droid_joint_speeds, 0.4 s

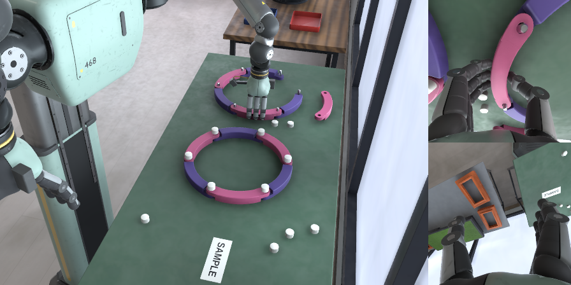R joints 1 136 3 110 -75 44 27, 398 -466 440, 0 0 -100, 0 100 0, 126, tips 0 -75 145, 23 74 147, 0 74 147, -23 74 147. L joints 91 95 -126 113 -57 -12 38, 291 504 24, 0 -1 -100, -41 91 -1, 25, tips 0 21 144, 23 -20 146, 0 -22 146, -23 -21 146. Torso joints 812. Base. Camera 849 -692 934, -41 67 -62, 85 52 1

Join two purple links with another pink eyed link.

[0.00, 0.00, 0.00, 0.00, 0.00, 0.00, 0.00, 0.00, 0.000, 0.000, 0.000, 0.000, 0.000, 0.000, 0.000, 0.000, 0.000, 0.000, 0.000, 0.000, 0.01, 0.02, 0.03, 0.01, -0.04, 0.01, 0.00, 0.76, 0.000, 0.033, 0.006, 0.000, -0.022, 0.003, 0.000, -0.025, 0.003, 0.000, -0.022, 0.003, 0.000, 0.000, 0.000, 0.000]
